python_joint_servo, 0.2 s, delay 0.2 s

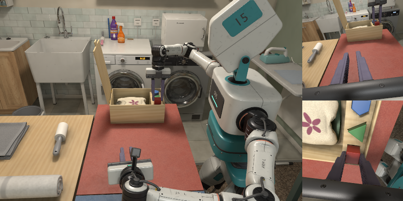R joints 107 64 -88 115 -68 92 -40, 388 -234 138, -2 21 -98, -100 -6 0, 35. L joints 85 71 -82 78 -21 74 -82, 512 268 204, 17 -94 -31, -98 -17 0, 20. Torso joints 316. Base. Camera 446 893 773, -2 -87 -50, -100 0 3
right.servo_j([1.860, 1.111, -1.544, 2.002, -1.186, 1.613, -0.700])
right.gripper.move(0.035)
left.servo_j([1.480, 1.241, -1.438, 1.369, -0.374, 1.298, -1.437])
left.gripper.move(0.020)
torso.move(0.316)
base.move(0.000, 0.000, 0.000)

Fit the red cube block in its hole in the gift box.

right.servo_j([1.852, 1.113, -1.547, 2.009, -1.197, 1.605, -0.698])
right.gripper.move(0.029)
